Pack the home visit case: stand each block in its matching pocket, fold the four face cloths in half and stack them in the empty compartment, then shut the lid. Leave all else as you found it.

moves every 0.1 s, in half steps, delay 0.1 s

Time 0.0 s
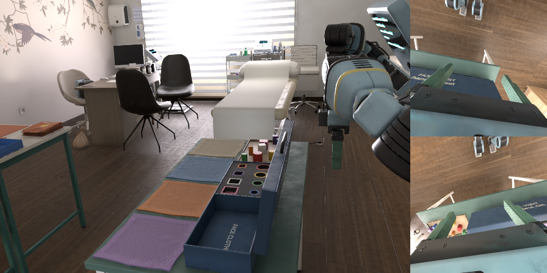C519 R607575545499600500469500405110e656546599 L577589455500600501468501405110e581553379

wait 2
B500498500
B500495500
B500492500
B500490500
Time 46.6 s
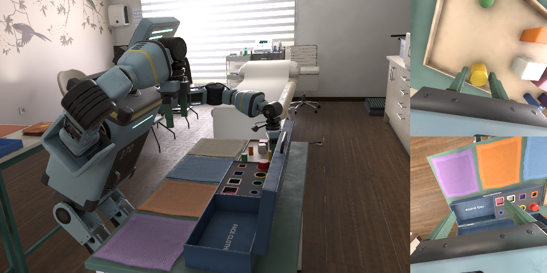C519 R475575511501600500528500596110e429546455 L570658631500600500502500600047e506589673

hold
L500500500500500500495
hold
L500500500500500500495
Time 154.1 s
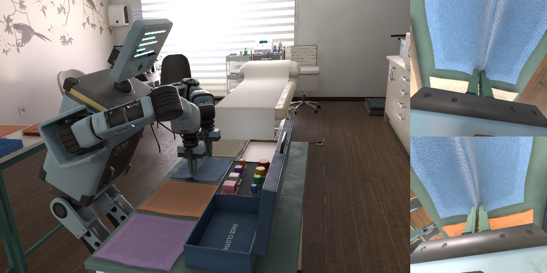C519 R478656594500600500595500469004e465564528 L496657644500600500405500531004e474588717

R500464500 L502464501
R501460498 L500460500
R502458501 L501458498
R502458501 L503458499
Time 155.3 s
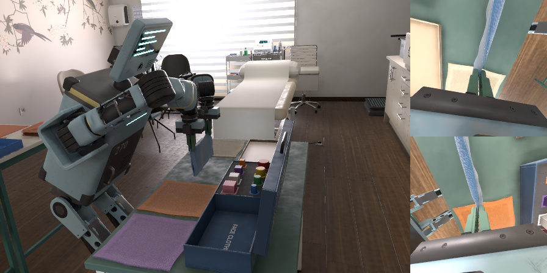C519 R479628592500600500595500469004e459550521 L497629642500600500405500531004e474579716

R503456480 L503456480
R503456478497500501500 L503456478
R503458480 L503460480e514476484
R503464484 L502466482e512476483
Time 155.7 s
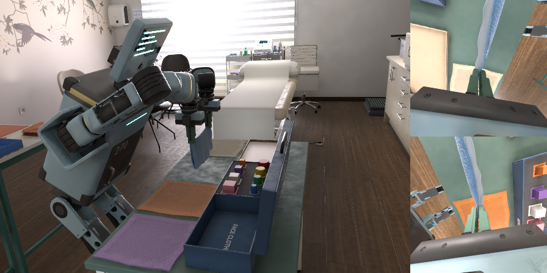C519 R480618588500600500595500469004e456546517 L498619638500600500405500531004e478575712

R502474488 L502474488
R501486492 L502486494
L501494498
R500498500
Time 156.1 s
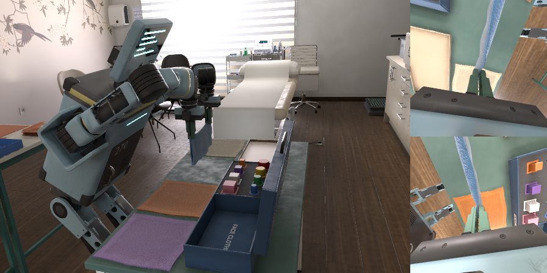C519 R480615586500600500595500469004e455545515 L498615636500600500405500531004e479573710

hold
hold
hold
hold
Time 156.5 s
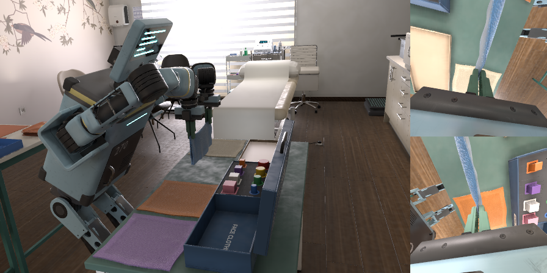C519 R480614586500600500595500469004e455545515 L498615636500600500405500531004e479573710

hold
hold
hold
hold
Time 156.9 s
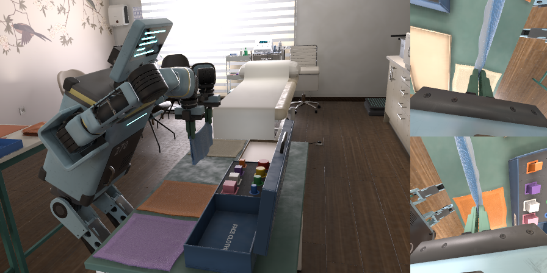C519 R480614586500600500595500469004e455545515 L498615636500600500405500531004e479573710

hold
hold
hold
hold
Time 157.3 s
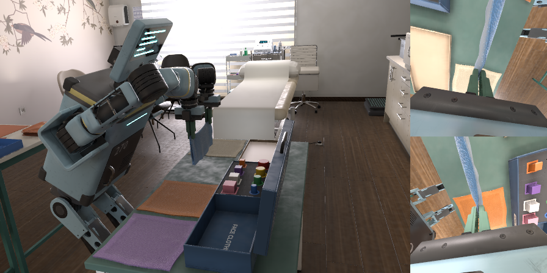C519 R480614586500600500595500469004e455545515 L498615636500600500405500531004e479573710

hold
hold
hold
hold
